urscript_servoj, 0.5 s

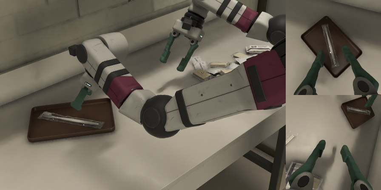R joints 61 -6 57 39 -96 -75, 578 34 112, 3 59 -81, 96 22 19, 46. L joints 43 32 68 -161 80 32, 634 324 92, 53 17 -83, 49 -86 13, 50. Torso joints 819. Camera -179 759 663, 66 -53 -54, -64 -76 -5
servoj([1.0706, -0.0962, 1.0034, 0.6774, -1.6803, -1.3042]) # right
rq_move(138) # right
servoj([0.7545, 0.5569, 1.1874, -2.8032, 1.4014, 0.5506]) # left
rq_move(127) # left
set_torso([0.819])

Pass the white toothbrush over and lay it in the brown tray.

servoj([1.0706, -0.0967, 1.0040, 0.6765, -1.6804, -1.3037]) # right
servoj([0.8428, 0.5896, 1.2024, -2.8018, 1.3951, 0.5436]) # left
rq_move(77) # left
